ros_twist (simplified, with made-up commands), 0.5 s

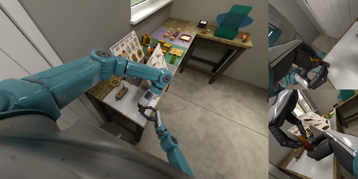R 370 88 89, 9 98 -19, 100 -9 1, 17, tips 15 29 124, 24 61 126, 7 62 125. L 366 94 141, 0 1 -100, 94 -33 -1, 13, tips 16 -30 124, 24 -55 125, 6 -61 125. Base. Head 25 53. Camera 102 31 669, 54 25 -80, 42 -91 0

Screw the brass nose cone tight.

right_twist: {linear: {x: 0.000, y: 0.000, z: 0.000}, angular: {x: 0.00, y: 0.00, z: 0.00}}
right_gripper: {position: 0.003}
right_thumb: {thumb_x: 0.000, thumb_y: 0.000, thumb_z: 0.000}
right_index: {index_x: 0.000, index_y: 0.000, index_z: 0.000}
right_middle: {middle_x: 0.000, middle_y: 0.000, middle_z: 0.000}
left_twist: {linear: {x: 0.000, y: -0.002, z: -0.001}, angular: {x: 0.00, y: 0.00, z: 1.02}}
left_gripper: {position: 0.024}
left_thumb: {thumb_x: -0.002, thumb_y: 0.026, thumb_z: 0.004}
left_index: {index_x: 0.003, index_y: -0.026, index_z: 0.003}
left_middle: {middle_x: 0.000, middle_y: -0.021, middle_z: 0.003}
cmd_vel: {linear: {x: 0.000, y: 0.000}, angular: {z: 0.000}}
head: {pan: 0.00, tilt: 0.00}
